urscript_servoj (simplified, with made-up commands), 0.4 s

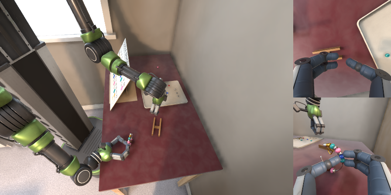R joints 14 3 40 86 -86 -55, 473 -95 58, 80 60 1, 59 -79 16, 5, tips 0 -12 129, 12 11 130, -12 10 131. L joints -16 14 74 -34 -92 -80, 541 141 77, 1 -11 -99, 11 99 -11, 16, tips 0 17 129, 12 -16 130, -12 -17 131. Torso joints 755. Base. Camera 625 -303 732, -20 61 -77, 94 35 2
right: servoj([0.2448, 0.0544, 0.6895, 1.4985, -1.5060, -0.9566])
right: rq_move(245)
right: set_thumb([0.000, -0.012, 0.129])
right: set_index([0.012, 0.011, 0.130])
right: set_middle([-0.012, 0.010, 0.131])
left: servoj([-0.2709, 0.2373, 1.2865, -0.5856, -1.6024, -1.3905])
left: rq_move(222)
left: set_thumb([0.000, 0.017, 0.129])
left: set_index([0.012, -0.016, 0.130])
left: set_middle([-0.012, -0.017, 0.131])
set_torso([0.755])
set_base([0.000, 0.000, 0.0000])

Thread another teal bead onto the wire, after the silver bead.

right: servoj([0.2449, 0.0531, 0.6915, 1.4989, -1.5066, -0.9564])
right: rq_move(255)
right: set_thumb([0.000, -0.008, 0.127])
right: set_index([0.012, 0.005, 0.126])
right: set_middle([-0.012, 0.007, 0.129])
left: servoj([-0.0550, 0.4205, 0.9445, -0.6148, -1.6606, -1.1398])
set_base([0.000, 0.000, -0.0001])
